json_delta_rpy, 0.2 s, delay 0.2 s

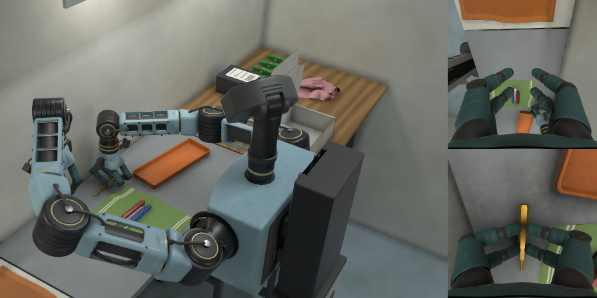R 597 -125 -3, 0 0 -100, -100 0 0, 4, tips 19 -9 110, 19 12 109, -19 11 110, -19 -10 109. L 492 187 230, 0 0 -100, 100 -3 0, 27, tips 19 22 131, 19 -22 131, -19 -22 131, -19 22 131. Base. Camera -365 991 1162, 38 -73 -57, -86 -50 7

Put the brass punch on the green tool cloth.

{"right": {"position": {"x": -0.6, "y": 0.5, "z": 11.7}, "grip": 0.00}}
